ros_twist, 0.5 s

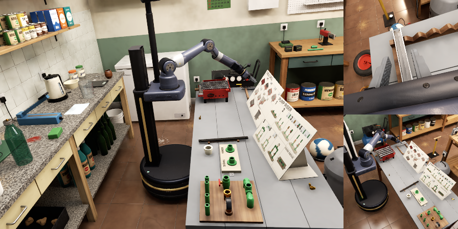R 758 307 91, 76 -2 -65, -1 -100 2, 40. Base. Camera 405 -1937 914, -16 88 -44, 99 13 -10

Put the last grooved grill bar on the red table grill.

twist: {linear: {x: 0.031, y: 0.004, z: -0.018}, angular: {x: 0.00, y: 0.00, z: 0.00}}
gripper: {position: 0.040}
cmd_vel: {linear: {x: 0.000, y: 0.000}, angular: {z: 0.000}}
